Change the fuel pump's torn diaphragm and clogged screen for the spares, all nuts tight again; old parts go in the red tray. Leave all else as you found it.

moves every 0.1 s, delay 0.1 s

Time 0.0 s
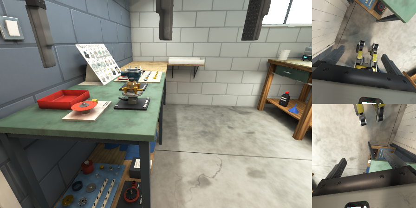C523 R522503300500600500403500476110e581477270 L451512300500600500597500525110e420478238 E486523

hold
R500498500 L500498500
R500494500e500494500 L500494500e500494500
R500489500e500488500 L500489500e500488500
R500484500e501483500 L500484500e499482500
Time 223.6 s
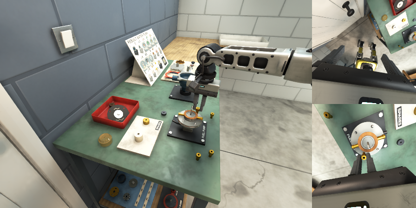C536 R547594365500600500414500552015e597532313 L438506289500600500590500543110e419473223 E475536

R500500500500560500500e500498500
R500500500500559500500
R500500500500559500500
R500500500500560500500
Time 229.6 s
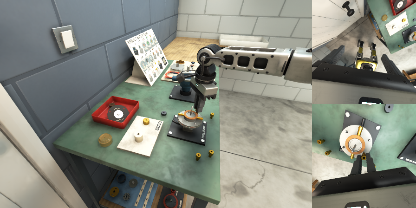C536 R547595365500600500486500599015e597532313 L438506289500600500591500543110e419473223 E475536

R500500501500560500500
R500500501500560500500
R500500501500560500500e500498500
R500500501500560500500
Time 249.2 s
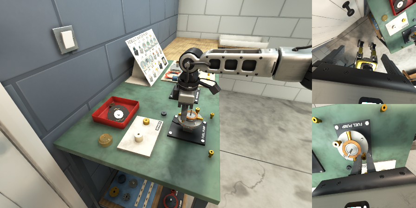C536 R531595353500600500478500402014e592531316 L438506289500600500591500543110e419473223 E475536

hold
R500501500500475500510
R500501500500450500500e500499500
R500500500500440500500
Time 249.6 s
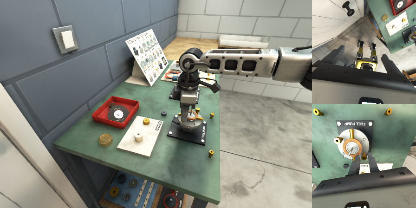C536 R531595353500600500491500400024e592531316 L438506289500600500591500543110e419473223 E475536

R500499500500440501500
R500500500500440500500
R500500501500440500500
R500500500500440500500e501498499
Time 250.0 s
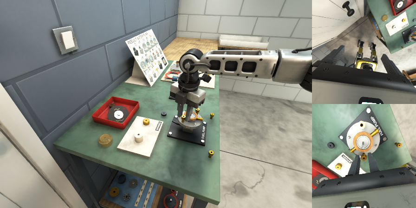C536 R531595353500600500572500431024e592532316 L438507289500600500590500543110e419473222 E475536

R500500500500441500500
R499499500500441500500
R500500500500440500500
R500500500500440500500
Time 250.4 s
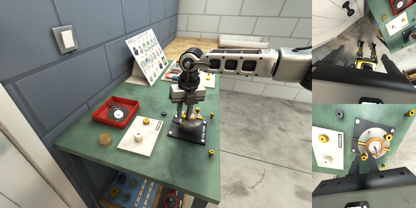C536 R531595353500600500597500523024e592531316 L438506289500600500591500543110e419473223 E475536

R500500500500441500500e500498500
R500500500500441500500
R500500500500440500500
R500500500500440500500
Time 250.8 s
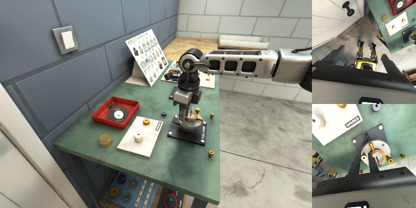C536 R531595353500600500543500590024e592532316 L438507289500600500591500543110e419473222 E475536

R500500500500440500500
R500500500500440500500e501498499
R501500500500441500500
R500499500500441500500
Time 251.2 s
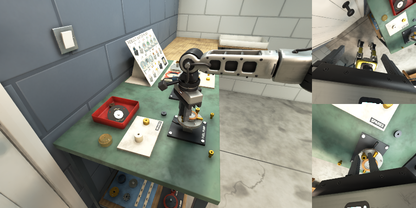C536 R531595353500600500457500590024e592532316 L438506289500600500590500543110e419473223 E475536

R500499500500440500500
R500500500500440500500
R500500500500440500500e500499500
R500500500500441499500
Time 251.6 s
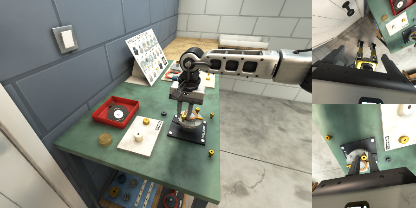C536 R531594353500600500403500523024e592533316 L438506289500600500591500543110e419473223 E475536

R500500501500441500500
R500501500500440500500
R501500500500448500485
R500500500500490500500e498497501
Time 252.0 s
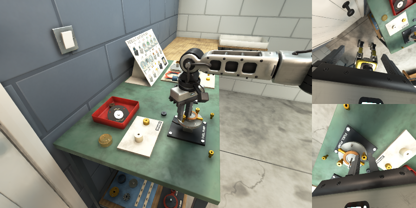C536 R531595353500600500420500440024e592533316 L438506289500600500590500543110e419473222 E475536

R500500500500534500500
R500500501500555500500
R500500500500560500500
R500500500500560500500
